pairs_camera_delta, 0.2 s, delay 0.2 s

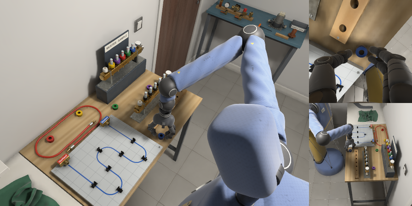R 37 172 1301, -8 66 75, 99 11 1, 46, tips 0 -35 177, 15 34 178, -15 34 178. Camera 1118, 9 -66 -75

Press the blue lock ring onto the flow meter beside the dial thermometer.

position x=+0 y=+7 z=+10 rotation rx=+0.1 ry=+0.0 rz=+0.1 thumb thumb_x=+0 thumb_y=+0 thumb_z=+0 index index_x=+0 index_y=+0 index_z=+0 middle middle_x=+0 middle_y=-1 middle_z=+0
